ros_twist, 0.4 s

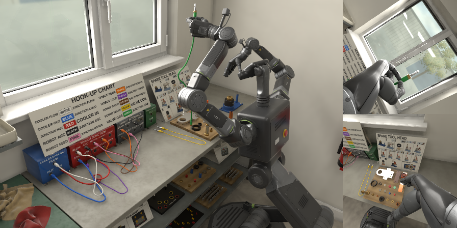R 395 -281 332, -27 55 -79, 94 -3 -34, 96, tips 15 -12 123, 21 106 124, 4 106 125, -13 107 122, -28 104 102. L 388 183 731, 75 -63 17, -64 -77 0, 0, tips 18 -38 107, 19 -53 109, 7 -45 63, -10 -43 55, -22 -42 51. Base. Camera -438 1335 974, 56 -68 -47, -76 -65 2

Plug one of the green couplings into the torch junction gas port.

right_twist: {linear: {x: 0.000, y: 0.000, z: 0.000}, angular: {x: 0.00, y: 0.00, z: 0.00}}
right_gripper: {position: 0.096}
right_thumb: {thumb_x: 0.000, thumb_y: 0.000, thumb_z: 0.000}
right_index: {index_x: 0.000, index_y: 0.000, index_z: 0.000}
right_middle: {middle_x: 0.000, middle_y: 0.000, middle_z: 0.000}
right_ring: {ring_x: 0.000, ring_y: 0.000, ring_z: 0.000}
right_little: {little_x: 0.000, little_y: 0.000, little_z: 0.000}
left_twist: {linear: {x: 0.000, y: 0.000, z: 0.000}, angular: {x: 0.00, y: 0.00, z: 0.00}}
left_gripper: {position: 0.000}
left_thumb: {thumb_x: 0.000, thumb_y: 0.000, thumb_z: 0.000}
left_index: {index_x: 0.000, index_y: 0.000, index_z: 0.000}
left_middle: {middle_x: 0.000, middle_y: 0.000, middle_z: 0.000}
left_ring: {ring_x: 0.000, ring_y: 0.000, ring_z: 0.000}
left_little: {little_x: 0.000, little_y: 0.000, little_z: 0.000}
cmd_vel: {linear: {x: 0.000, y: 0.000}, angular: {z: 0.000}}
